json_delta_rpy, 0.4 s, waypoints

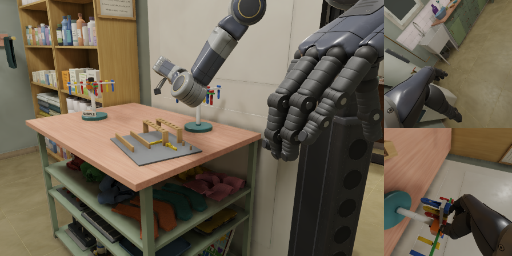R 141 -686 1016, -85 -19 -49, 22 -98 1, 15, tips 15 25 125, 16 66 126, 7 44 69, -10 41 61, -21 40 55. L 284 405 1129, 0 0 -100, -100 0 0, 96, tips 15 12 123, 21 -106 124, 4 -106 125, -13 -107 122, -28 -104 102. Base. Camera 486 626 1215, -26 -92 -28, -96 27 0

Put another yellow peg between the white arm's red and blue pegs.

{"right": {"position": {"x": 3.4, "y": 0.4, "z": 2.8}, "grip": 0.17, "thumb": {"thumb_x": 0.1, "thumb_y": -0.4, "thumb_z": 0.0}, "index": {"index_x": 0.0, "index_y": 2.2, "index_z": -1.0}, "middle": {"middle_x": -0.2, "middle_y": -0.1, "middle_z": 4.5}, "ring": {"ring_x": 0.1, "ring_y": -0.1, "ring_z": 4.5}, "little": {"little_x": -0.2, "little_y": -0.1, "little_z": 3.4}}, "left": {"position": {"x": 0.0, "y": -0.1, "z": 0.0}, "rotation": {"roll": 0.0, "pitch": -0.1, "yaw": 0.0}}, "base": {"forward": 0.1, "left": -0.1, "turn_left": 0.0}}
